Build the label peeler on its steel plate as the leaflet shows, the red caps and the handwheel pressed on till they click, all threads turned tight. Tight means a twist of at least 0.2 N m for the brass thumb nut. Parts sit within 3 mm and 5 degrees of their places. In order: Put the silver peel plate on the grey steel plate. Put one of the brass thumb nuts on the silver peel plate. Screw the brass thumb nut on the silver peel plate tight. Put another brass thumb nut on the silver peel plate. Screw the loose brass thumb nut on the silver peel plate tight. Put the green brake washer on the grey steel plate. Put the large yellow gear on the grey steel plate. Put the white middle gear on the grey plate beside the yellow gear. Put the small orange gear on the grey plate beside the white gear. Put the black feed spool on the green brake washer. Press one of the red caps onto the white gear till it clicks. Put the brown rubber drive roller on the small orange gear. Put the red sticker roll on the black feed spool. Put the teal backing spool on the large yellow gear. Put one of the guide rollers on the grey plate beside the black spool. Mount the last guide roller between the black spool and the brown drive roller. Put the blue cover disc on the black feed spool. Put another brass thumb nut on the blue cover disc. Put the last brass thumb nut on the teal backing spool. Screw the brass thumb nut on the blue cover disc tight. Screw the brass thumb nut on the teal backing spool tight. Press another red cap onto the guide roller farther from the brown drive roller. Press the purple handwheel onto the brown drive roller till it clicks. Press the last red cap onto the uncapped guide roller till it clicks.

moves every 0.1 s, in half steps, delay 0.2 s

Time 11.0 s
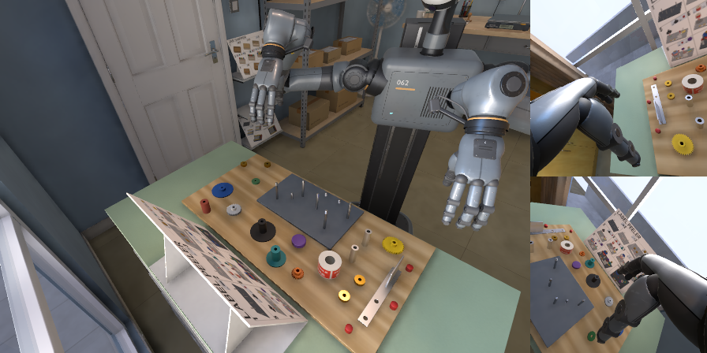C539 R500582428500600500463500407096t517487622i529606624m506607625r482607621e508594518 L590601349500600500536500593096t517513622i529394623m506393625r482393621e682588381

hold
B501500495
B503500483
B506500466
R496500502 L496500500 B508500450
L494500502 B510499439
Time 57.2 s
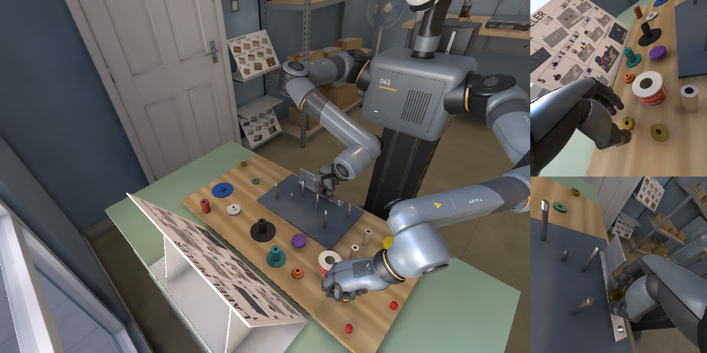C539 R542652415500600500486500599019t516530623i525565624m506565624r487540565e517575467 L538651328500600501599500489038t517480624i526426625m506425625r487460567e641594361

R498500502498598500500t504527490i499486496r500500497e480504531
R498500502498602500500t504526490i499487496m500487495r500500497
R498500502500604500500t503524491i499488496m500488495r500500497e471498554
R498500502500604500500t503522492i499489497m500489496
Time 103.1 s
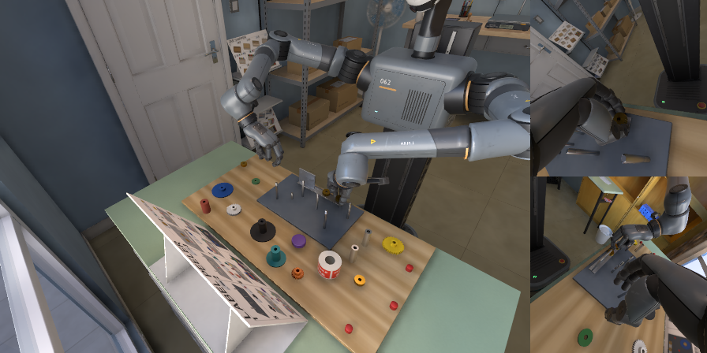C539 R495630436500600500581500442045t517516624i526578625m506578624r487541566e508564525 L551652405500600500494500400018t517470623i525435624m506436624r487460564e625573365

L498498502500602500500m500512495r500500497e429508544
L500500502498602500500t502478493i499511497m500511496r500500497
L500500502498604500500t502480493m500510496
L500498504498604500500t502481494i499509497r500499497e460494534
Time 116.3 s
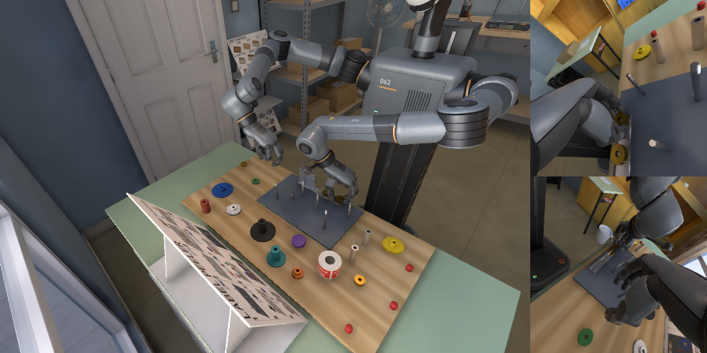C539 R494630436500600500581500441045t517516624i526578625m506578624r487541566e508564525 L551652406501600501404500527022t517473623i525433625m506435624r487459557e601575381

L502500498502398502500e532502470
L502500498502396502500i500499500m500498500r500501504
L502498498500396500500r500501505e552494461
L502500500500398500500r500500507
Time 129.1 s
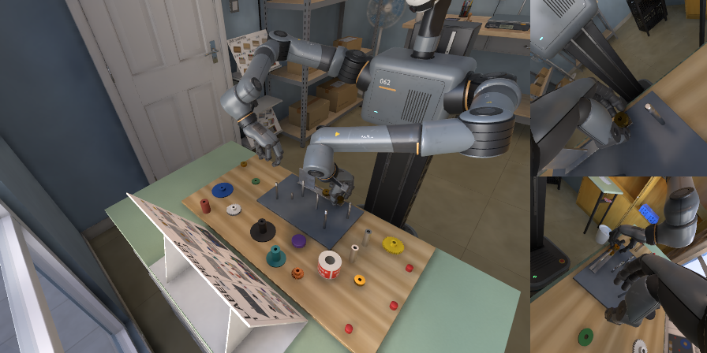C539 R494630436500600500581500442045t517516624i526578625m506578624r487541566e508564525 L551653406501600500431500427032t517477623i526429625m506429625r487460566e611577373

L502498500502448500500t500496500i499505500m500505500e539486482
L502500500t500497500i500504500m500504500
Lt500501500i500501500m500501500
Lt501488497i499507498m500506497r500500499
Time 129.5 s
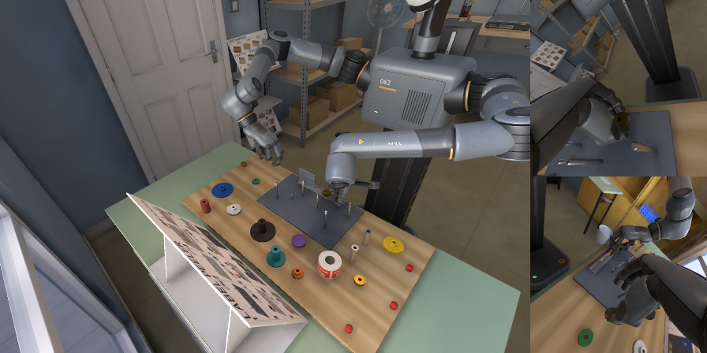C539 R495630436500600500581500442045t517516624i526578625m506578624r487541566e508564525 L551653406501600500480500402022t517473623i525434625m506434625r487460567e622573367

L500500500500508500500t503476492i499512496m500511495r500500497
L500500498500546502500t503472490i499514495m500512494
L498500500500588500500i499514495m500513495r500500497e436518534
L498500502498606500500t503476491m500512495r500500497
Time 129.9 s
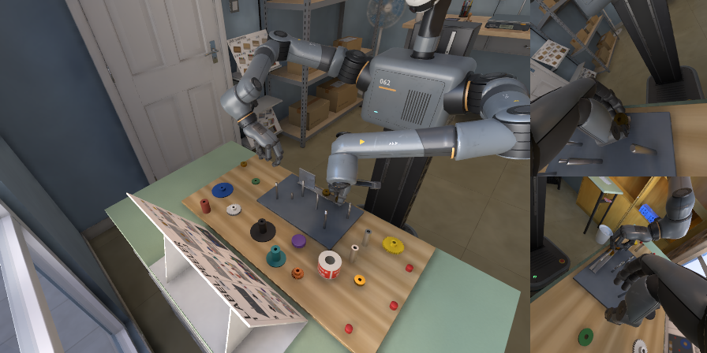C539 R494630436500600500581500442045t517516624i526578625m506578624r487541566e508564525 L551653406500600500479500402019t517471623i525436625m506436624r487460566e621573367

L498500502498610500500t503478492i499513496m500511496r500500497e433508546
L500500502500612500500t502479493i499512496m500510496r500500497
L500500502500612500500t501481494i499512497r500500497e456494539
L500500502498610500500t501482495i499511497m500509497
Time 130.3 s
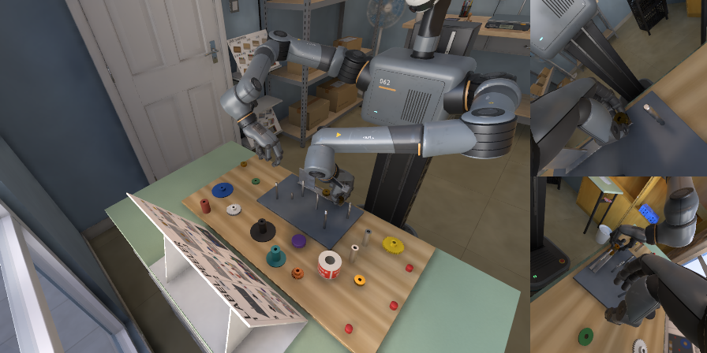C539 R494630436500600500581500441045t517516624i526578625m506578624r487541566e508564525 L551653406500600501419500441017t517470623i525436624m506437624r487460562e608577375

L500500502498604500500t501487496i499508498m500506498
L500500502498566500500t500495499i500503499m500502499r500500501
L500500500498526500500t500501500i500499500m500499500
Lt500501500i500499500e500492502
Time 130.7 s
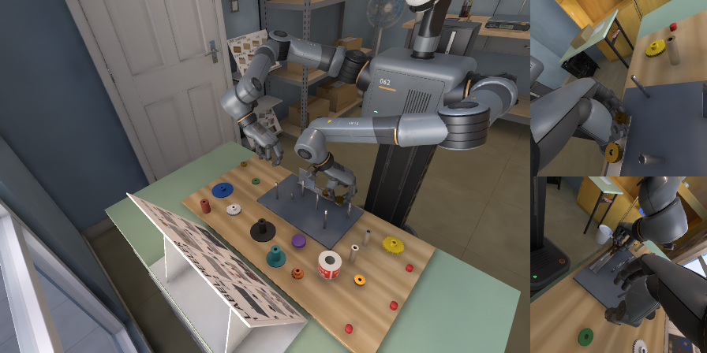C539 R494630436500600500581500442045t517516624i526578625m506578624r487541566e508564525 L551653406500600501402500518018t517470623i525435625m506437624r487460559e601576381

L500500500500494500500t500501500i500498500m500498500
L500500500500462500500t500502500i500498500m500498500
L502500500500430500500t500504500i500496500m500495500r500500501e511508489
L502500498500414500500t500505500i500496500r500500504
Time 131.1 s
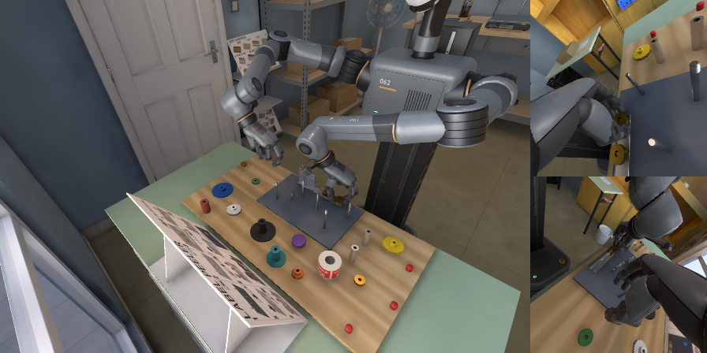C539 R494630436500600500581500442045t517516624i526578625m506578624r487541566e508564525 L551653406500600500404500527022t517473623i525433625m506435625r487460560e601575381

L500500498500410500500t500503500r500500505e523504479
L500500498500410500500i500499500r500500505
L502500498500410502500e540498466
L502500500502412502500
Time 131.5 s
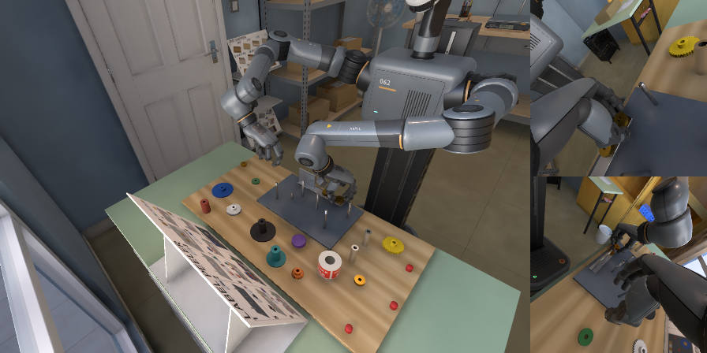C539 R494630436500600500581500441045t517516624i526578625m506578624r487541566e508564525 L551653406500600500405500469031t517477623i526429625m506430625r487460563e604577378

L502498498502412500500t500497500i500504500m500503500r500500501e556492463
L502500498500410500500t500495500i499506500m500505500
L502500500500416500500i499506500m500505500e562480468
L502500500502448502500t499496500i500505500m500505500
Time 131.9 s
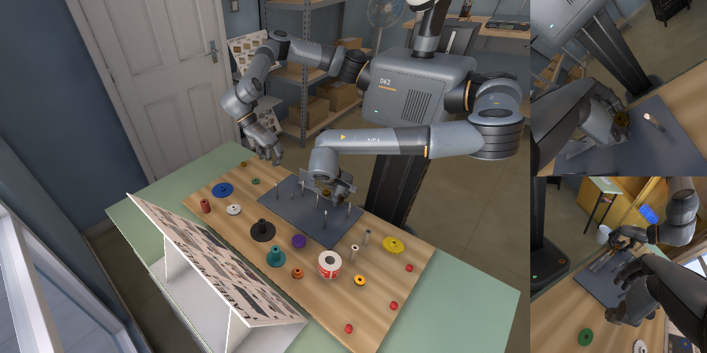C539 R494630436500600500581500441045t517516624i526578625m506578624r487541566e508564525 L551653406500600500444500417030t517477623i526430625m506430625r487460566e614576371

L500498500t499497500i500501499
Lt500501500i500503499m500501499
L498500500500500500500t502489497i499508498m500506497r500500499
Lt503478492i499514496m500510495r500500497
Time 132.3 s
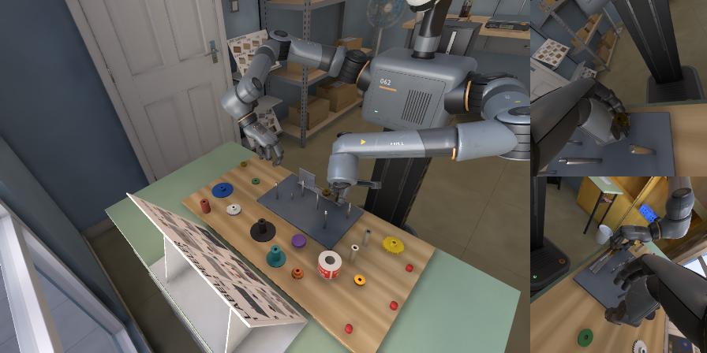C539 R495630436500600500581500442045t517516624i526578625m506578624r487541566e508564525 L551653406500600500481500402021t516473624i525434625m506435625r487460567e622573366

L500498498500508500500t503474490i499515495m500512495
L500498500500546500500t502476491r500500497
L500500500500588500500t502477492i499515495r500500497e436514534
L500500500500608500500t502478493r500500497
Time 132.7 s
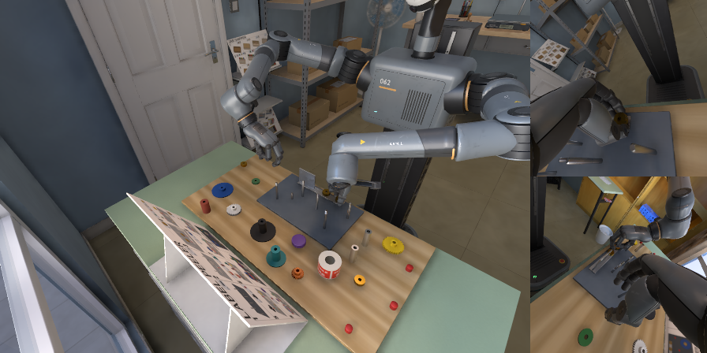C539 R495630436500600500581500442045t517516624i526578625m506578624r487541566e508564525 L551653406500600500479500402018t517470623i525435625m506436624r487460564e622574367

L498498502498612500500t502480493i499513496m500510496r500500497e433510546
L500498502498610500500t502481494m500509497r500500497
L500500500498610500500t502483495i499512497m500508498e454494539
L500500500498612500500t501484495i499511497m500507497r500499498
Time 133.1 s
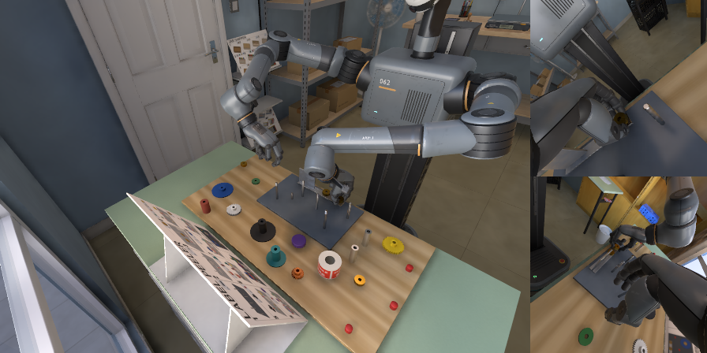C539 R494630436500600500581500441045t517516624i526578625m506578624r487541566e508564525 L551653406500600501419500441018t517470623i525436625m506437624r487460561e608577375

L500498500498604500500t501488497i499508498m500505498
L500500500498566500500t500496499i500503499m500502499r500500501e491488511
L500500500500524500500t500501500i500499500m500499500
L500500500500504500500
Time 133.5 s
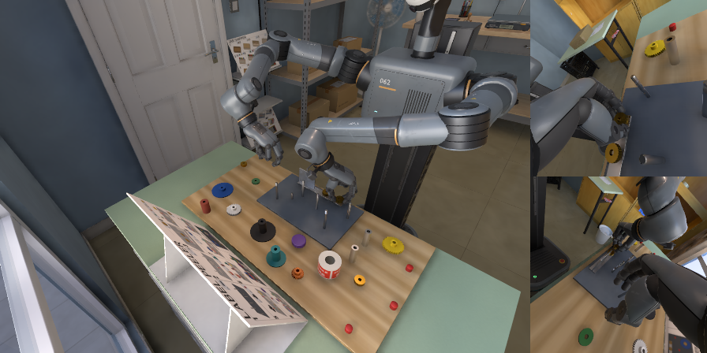C539 R494630436500600500581500442045t517516624i526578625m506578624r487541566e508564525 L551653406500600501402500518018t517471623i525436625m506437624r487459558e602576381

L500500500500494500500t500501500i500498500m500498500
L500500500500464500500t500502500i500498500m500498500
L500500500500430500500t500504500i500495500m500495500r500500501
L500500498500414500500t500505500i500495499m500495500r500500504e515508485
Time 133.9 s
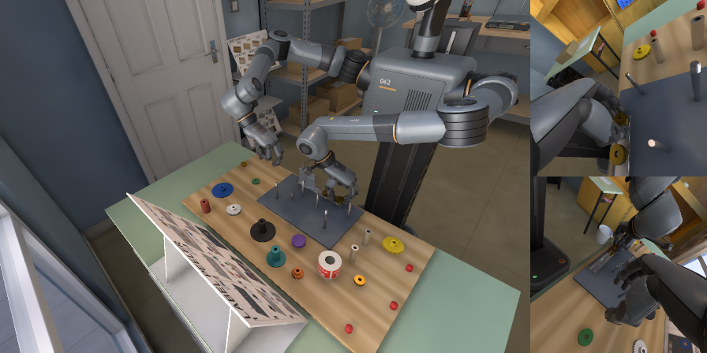C539 R494630436500600500581500442045t517516624i526578625m506578624r487541566e508564525 L551653406500600501404500527022t517473623i525434625m506435624r487460560e601575381

L502500498500410500500t500503500i500497499r500500505
L502498498500410500500r500500505e530502472
L502500500502410500500
L502500500502410500500r500500502e546494465
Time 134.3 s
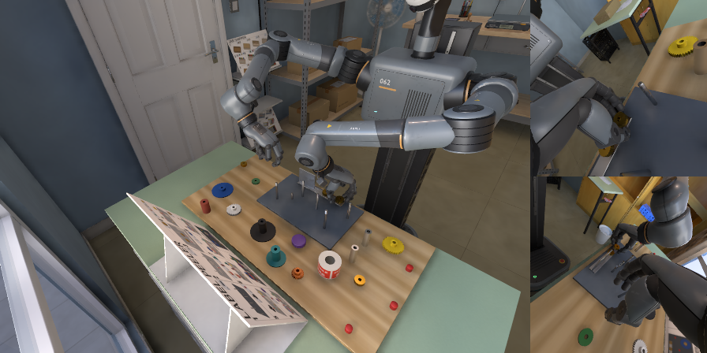C539 R494630436500600500581500442045t517516624i526578625m506578624r487541566e508564525 L551653406500600500405500470031t517477623i526429624m506430625r487460563e604577378

L502500500500412500500t500497500i500501500m500503500
L500498498500412502500t500496500i500503500m500505500r500500501
L502498500502416502500m500505500e562484466
L502498500502448500500t500497500i500504500m500505500
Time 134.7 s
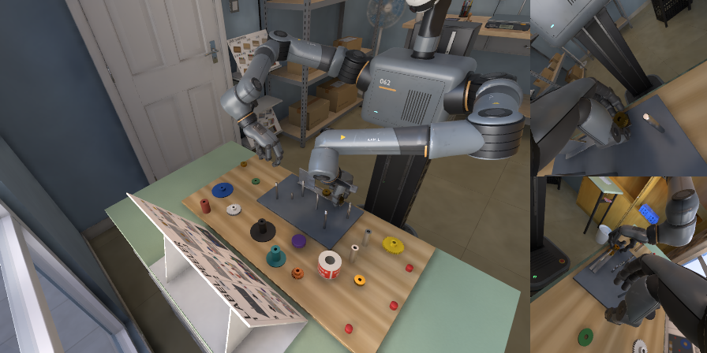C539 R494630436500600500581500442045t517516624i526578625m506578624r487541566e508564525 L551653406501600499444500417031t517477623i526429624m506429625r487460566e614576371

Lt500497500i500503500m500504500
Li500503501m500501500
L500502500500500502500t500500501i500504500
Lt500494498i500502499m500504498
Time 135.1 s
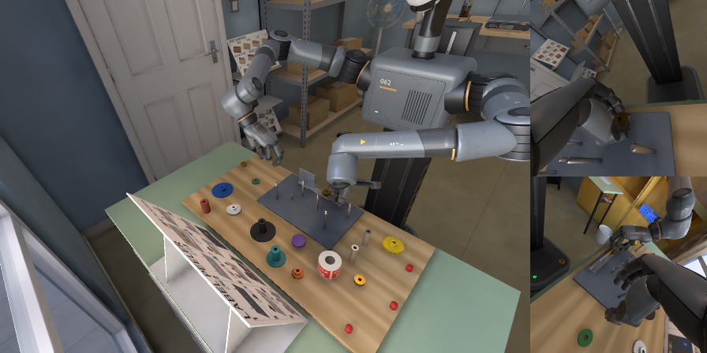C539 R495630436500600500581500442045t517516624i526578625m506578624r487541566e508564525 L551653405501600500481500402023t517473623i525433624m506434625r487460567e622574367

Lt502480494i499509497m500511496r500500497
Lt502479493m500511496
Rt500497500i500504501m500496498 Lt502483495i499508498m500509497r500500497
Rt500488501i501513502m500480488 Lm500510497r500500497
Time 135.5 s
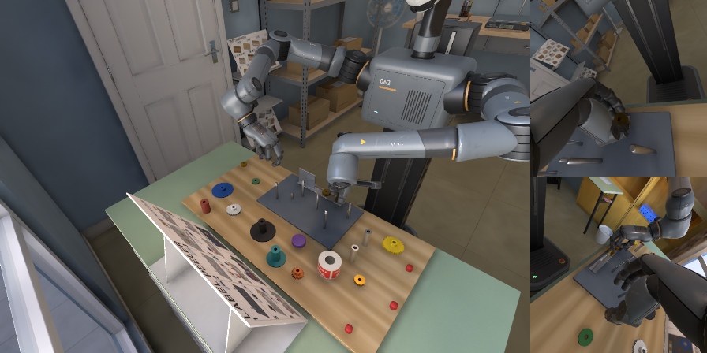C539 R495630436500600500581500441045t517516624i526578625m506578624r487541566e508564525 L551653406500600500481500402020t517471623i525434624m506436624r487460566e622574366

Rt500478500i502522500m500472473 Lr500500497
Rt500475498i502521498m500472459
Rt500482497i501515497m500485464 Lt502483495r500500497
Rm500494478
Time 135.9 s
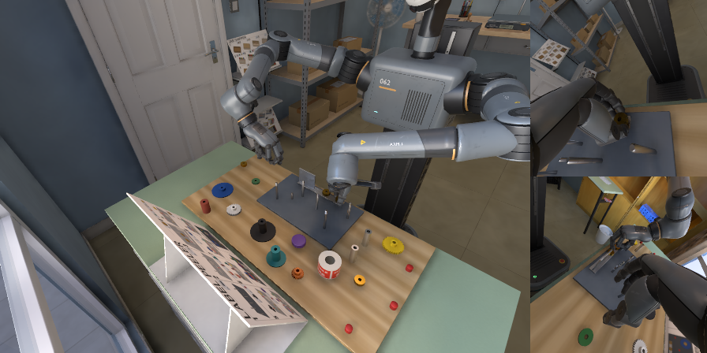C539 R494630436500600500581500441053t517505625i527590627m506559613r487541566e508564525 L551653406500600500481500402018t517471623i525435624m506436625r487460562e622574366

hold
Rm500499497 Lr500499498
Rm500500498
R498504500500502500500t500512502i499490502 L500500500500524500500t503481494i499509498m500510496r500499498
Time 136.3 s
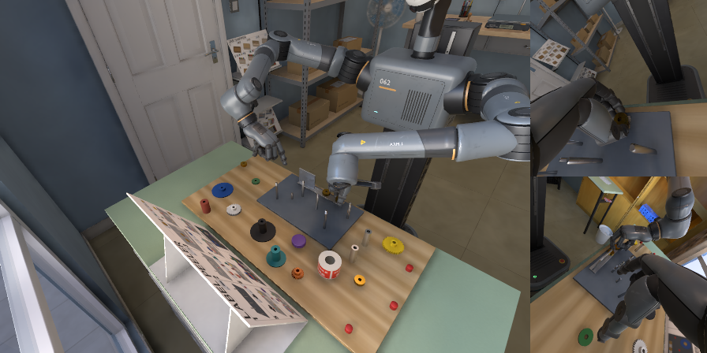C539 R494630436500600500581500441070t516488622i529605624m506544577r487541566e508564525 L551653406500600500481500402018t517471623i525435624m506436625r487460559e622574366

R494510502500504500500t500516501i498484501 L500500500500568500500t502482495i499508498r500499499e445516525
R490516503500506500500t501517497i499485499 L500500500500600498500
R488518505500508500500t500512492i499489494 L498500500498610498500t501484495m500509496r500499499e431512546
R488518505500510500500t500512486i499490487 L500500500498610500500
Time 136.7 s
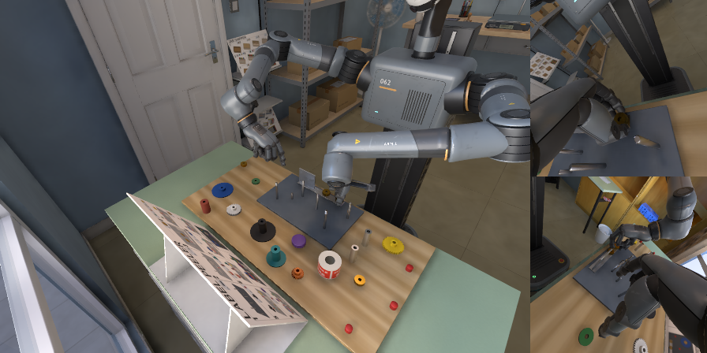C539 R494631436500600500580500440057t517497624i528596625m506544575r487541566e508564525 L551653406499600501459500409018t517470623i525435624m506437625r487458557e617576369

R490516503500510500500t500511487i499489486 L500500500498610500500t501483494e452496541
R490516503500508500500t500506495i499494495 L500500500498610500500
R488518503500508502500t501506499i500494499m500500499r500500499 L500500500500610500500e473486526
R488520503500508502500t500500499i500500498m500499500r500500501 L500500500500586500500t501491498i500504499m500505498
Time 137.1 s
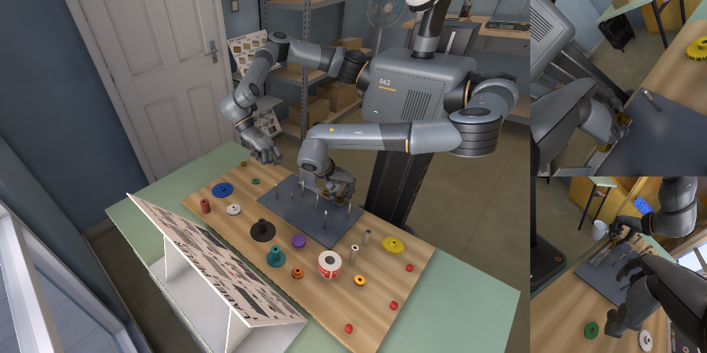C539 R491635437501600500576499435032t517514611i527579613m506544575r487541566e508565526 L551653406500600501405500469018t517470623i525435624m506437625r486458556e604577378

R490518503500508500500t500501497i500499496m500500501 L500500500498544500500t500500501i500501500m500501500
R490518503500508500500m500500501r500500501 Lt500501500i500499500m500499500
R488518501500508500500t500507498i499493497m500500499r500500499 Lt500501500i500498500m500498500
R488518503500508500500t500501500i500499500m500500499r500500499 L500500500500480500500t500501500i500497500m500497500
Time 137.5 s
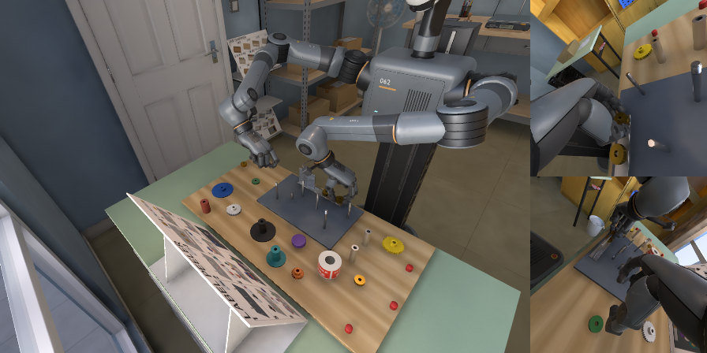C539 R489639437500600500572500431026t517517609i527576610m506543575r487540567e507566526 L551653406501600500404500529019t518471623i525434624m506436625r486458556e601575381

R488518503500508500500t500499500 L500500500500444500500t500502500i500497500m500497500
R488518503500508500500m500500501 L502500498502418502500t500504500i500497500m500496500e513508485
R490518503500508500500 L502502498502410500500i500499500r500500501
R490518505500508502500 L500500498500410500500i500499500m500497500r500501505
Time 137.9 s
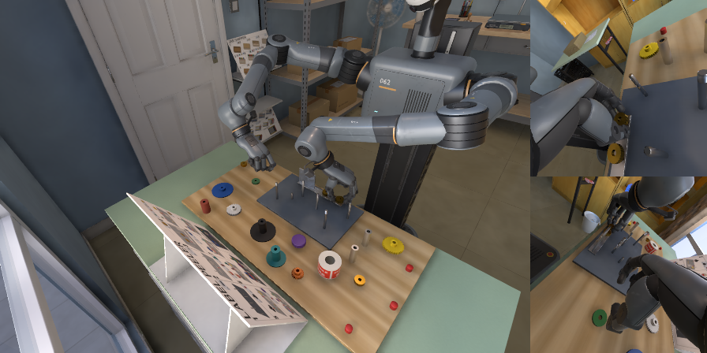C539 R486643438500600500568500426023t517519607i526574609m506544574r487540566e507568526 L550653406500600500401500511024t517473624i525432625m506433625r486458556e601577381

R488516505500510502500 L500500500500412500500e532500472
R490518505500510500500 L502498500502412500500r500501505
R490518503498510500500 L502498500502410500500t499500500r500501505e552492463
R490518503500510500500 L502500500500410500500t499495500i500505500m500506500r500501506
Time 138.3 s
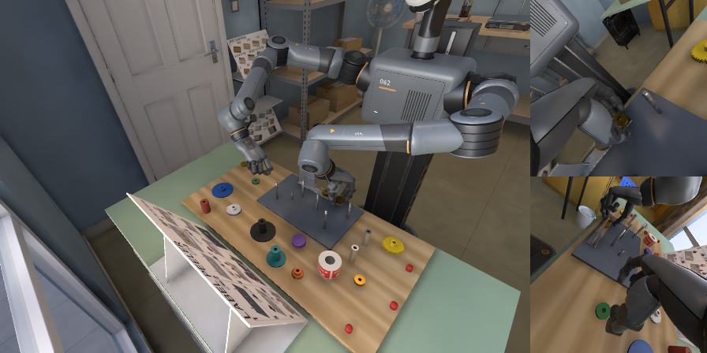C539 R484647439500600500563500422025t517517607i527575609m506544575r487540566e507569527 L551653406500600500415500447030t517477624i526430625m506430625r487458560e607578376

R490518503500510500500 L502500498500410502500e564482464
R492518502500508500500 L502498500502432502500t500495500
R492518502 L502498500502468502500t500496500i500501500m500504500
R492518502e498500492 Lt501493498i500504499m500504498r500500499
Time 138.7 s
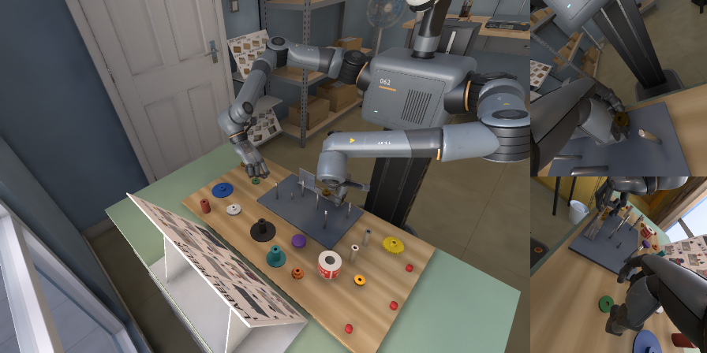C539 R481651439500600500557500418025t517517607i527575609m506544575r487540566e507570527 L551653405501600499467499406024t517474624i525433625m506433625r487460566e619575368

R494520502 L500500500500498500500t502483495i499509497m500509496r500500497
R498514500 L500500500t502481494i499510497m500510496
Li499511497r500500497
Li499510498r500500497
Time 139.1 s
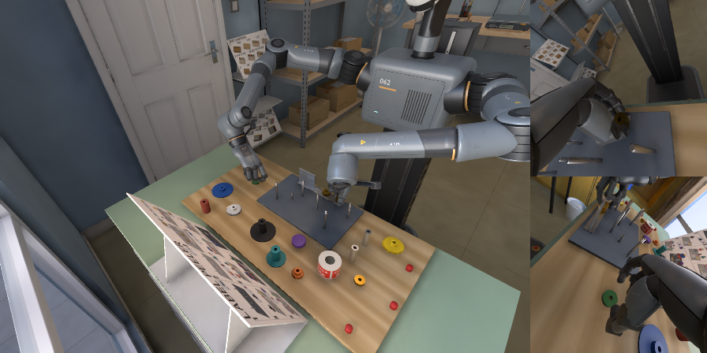C539 R480655440500600500555500417025t517517607i527575609m506544575r487540566e506571526 L551653405500600500481500402019t517471623i525434624m506435625r487460566e622574366

Lt502483495r500500497
Lt502484495i499509498r500500497
L500500500500526500500t502486496i499508498m500507497r500500497
L498500500500570500500t502487497i499507498
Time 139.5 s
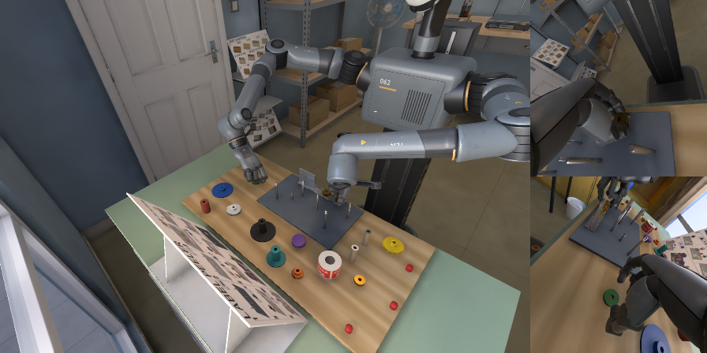C539 R480656440500600500555500417025t517517607i527575609m506544575r487540566e506571526 L551653406500600500482500402018t516471623i525435625m506436625r487460562e622574366

L498500500500600500500t501488497m500506498r500499497e428514540
L498500500500610500500
L500500500498610500500t501487496e440504544
L500500500498610500500t501486496i499508497m500507497r500499499
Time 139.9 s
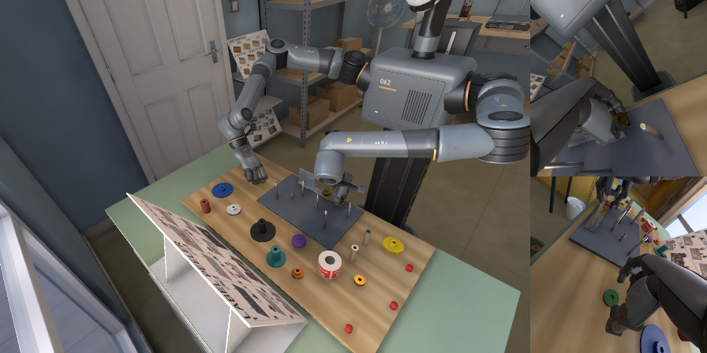C539 R480656440500600500555500417025t517517607i527575609m506544575r487540566e506571526 L551653406500600501441500419018t517471623i525435625m506436624r487459559e613577371

L500500500498612500500e462492534
L500500500498612500500t501487496r500499499
R500500500 L500500500498586500500t500493498i500504499m500503499
L500500500498542500500t501500500i500500501m500500501r500501500
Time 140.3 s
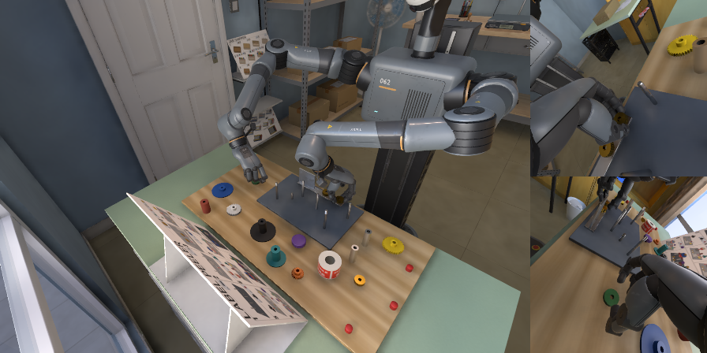C539 R480656440500600500555500417025t517517607i527575609m506544575r487540566e506571526 L551653406500600501401500489018t517470623i525435624m506436625r487458557e603577379

L500500500500512500500t500501500i500499500m500499500r500501501
Lt500502500i500499500m500498500
L500500500500474500500t500502500i500498500m500498500e502494500
L500500500500430500500t500502500i500497500m500497500
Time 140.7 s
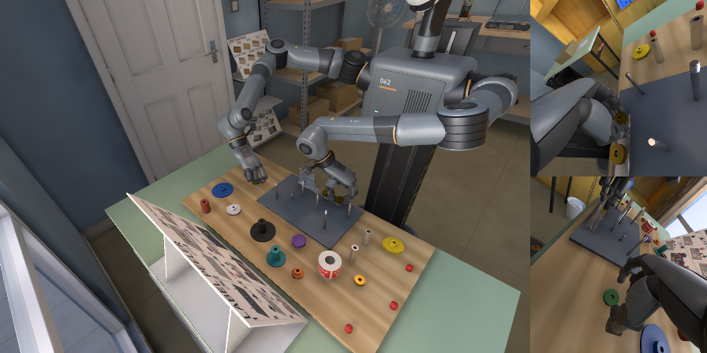C539 R480656440500600500555500417025t517517607i527575609m506544575r487540566e506571526 L551653406500600501404500529021t517472623i525434625m506435625r487458557e601576381

L500500498500400500500t500504500i500496500m500495500r500501503
L502500498500392500500r500501505e530508472
L502500498500390500500r500501506
L502500500502388500500r500500506e556494459
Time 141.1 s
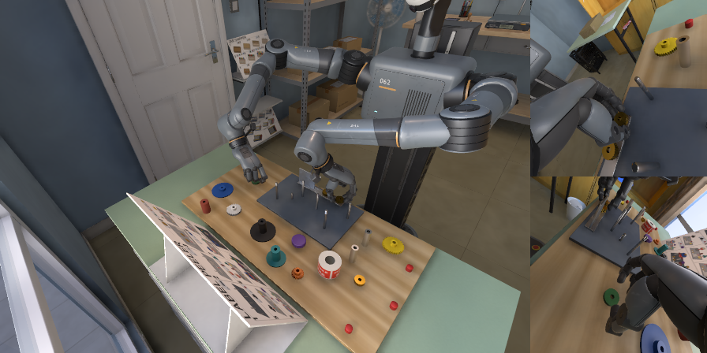C539 R480656440500600500555500417025t517517607i527575609m506544575r487540566e506571526 L550653406500600500401500486027t517474623i526431625m506432625r487459558e603578379

L502500500502388500500t500495500i500505500m500506499r500500505
L502498500502390500500e573484456
L502498500502414502500i499505500
L502498500502458502500t500496500i500505500m500504500
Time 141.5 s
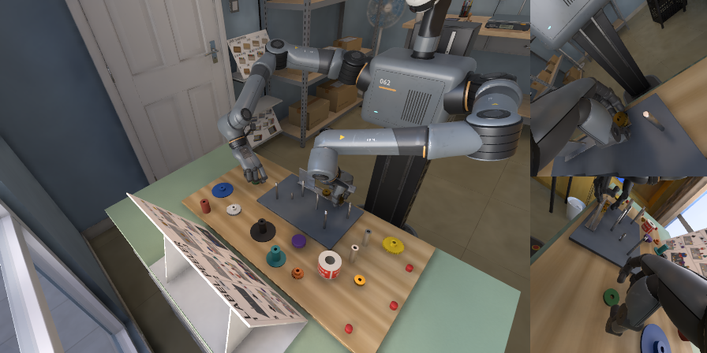C539 R480656440500600500555500417025t517517607i527575609m506544575r487540566e506572526 L551653406500600499444499417030t517476623i526430625m506430625r487460565e614577371

Lt500496499i500504499m500502499
Lt502483495i499509497m500508497r500500497
L498500500500500500500t503472489i499514495m500513494
L500498500
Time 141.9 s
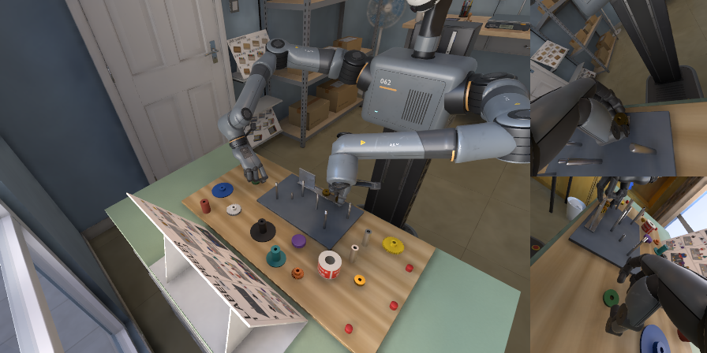C539 R480655440500600500555500417025t517517607i527575609m506544575r487540566e506571526 L551653406500600500480500402021t517472624i525434625m506435625r487460567e622575366

L500498500t503472489i499515495m500513495r500500497
L500498500500524500500t503474490r500500497
L500498502500568500500t503476491i499514496m500512495e449514525
L498498502500600500500t502478492i499513496m500511495r500500497
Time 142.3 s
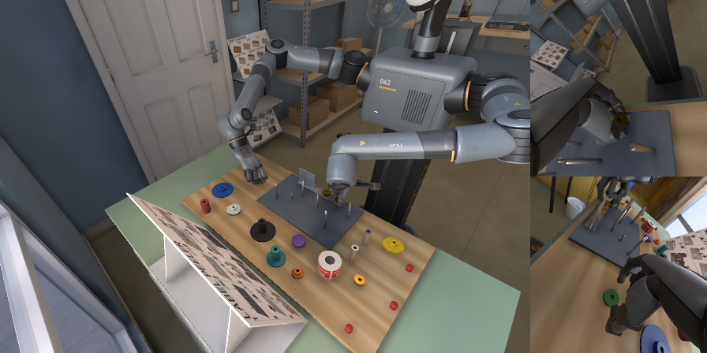C539 R480656439500600500555500417025t517517607i527575609m506544575r487540566e506571526 L551653405500600500480500402017t517470623i525435624m506436624r487460563e622575366

L498500502500610500500t502480493i499511497m500510496e431508546
L500498502498610500500t501482494i499511497m500509497r500499497
L500498502498610500500t501483495i499510497m500508497e450496541
L500500500498610500500t501484495m500507497r500499498
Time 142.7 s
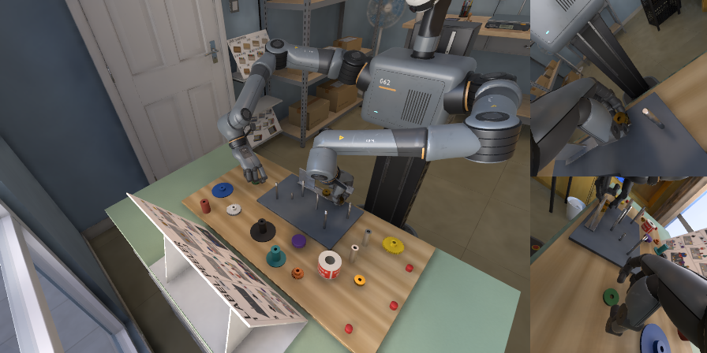C539 R480656440500600500555500417025t517517607i527575609m506544575r487540566e506571526 L551653406500600501425501434018t518470623i525435625m506436624r487459560e610578373

L500498500498610500500t500485496i499509498r500499498e477486523
L500498500498586500500t499493498i500505499m500503499r500500499
L500498498498544500500t498500500i500501500m500499500r500500501
Lt498501500i500500499
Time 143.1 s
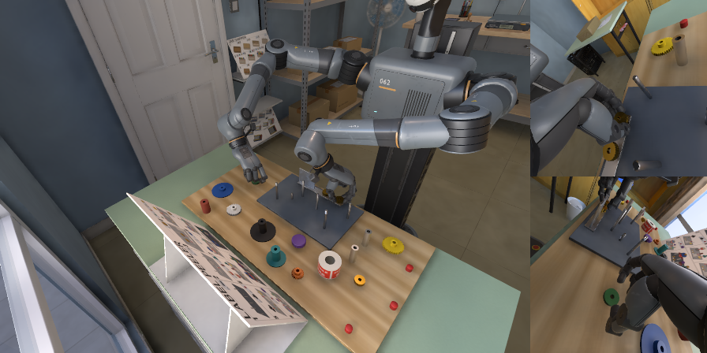C539 R480656440500600500555500417025t517517607i527575609m506544575r487540566e506571526 L550653406500600501401500510018t520470623i525434625m506437624r487458557e602577380

Lt497502499i500499499m500498500
L500500498500500500500t498502500i500499500m500498500
Lt499502500i500497500m500498500
L502500502500476500500t499505500i500497500m500495500r500501503
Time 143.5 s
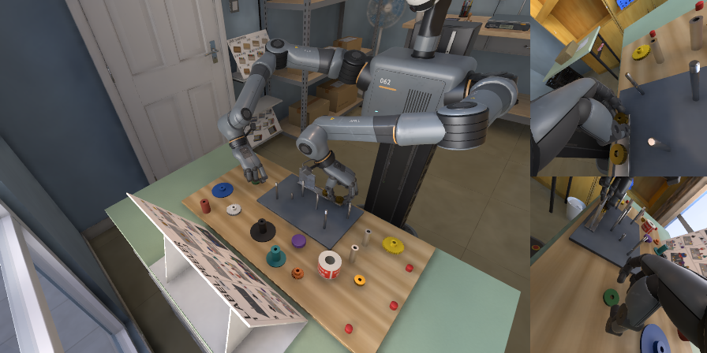C539 R480656440500600500555500417025t517517607i527575609m506544575r487540566e506571526 L550653406500600500404500529022t519472623i525433625m506434624r487458558e601576381

L502500500500436500500t499504500r500501505e506506494
L500502498500408500500r500501506
L500500498500400500500m500499500r500501505e527508476
L502500498502398500500t499495500i500504500m500504500r500500504
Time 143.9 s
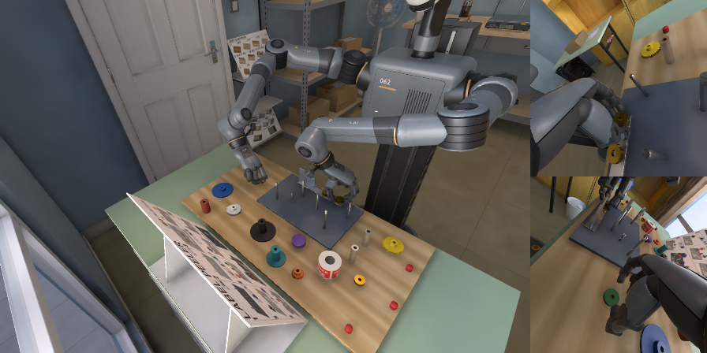C539 R480656440500600500555500417025t517517607i527575609m506544575r487540566e506571526 L551653406500600500400500508030t518476623i526430625m506430624r487459561e602577380

L502498500502398500500e546498463
L502500498504420496500i500504500m500504500
L500500496511462489500t500496500i500505500m500504500
L498502496513490489500t500500501i500499500m500504500
